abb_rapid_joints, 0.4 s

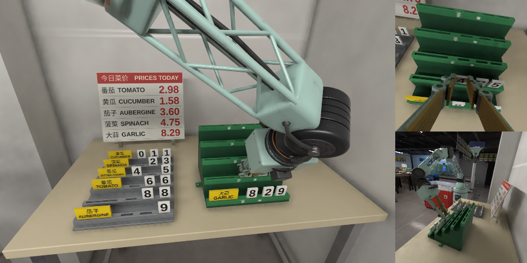R joints -2 55 69 49 62 -113, 1011 264 92, 3 67 -75, 100 -2 1, 31. Torso joints 24. Base. Camera 783 -219 456, 11 90 -41, 99 -12 1
MoveAbsJ [-2.3,55.5,69.2,48.7,62.2,-113.2], vmax, fine, tool0;
g_MoveTo 30.7;
Set_torso [24.0];
Set_base [0.0,0.0,0.0];

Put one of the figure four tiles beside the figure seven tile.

MoveAbsJ [-2.4,55.6,69.1,48.3,62.1,-112.8], vmax, fine, tool0;
g_MoveTo 45.7;
Set_base [0.1,0.0,0.0];
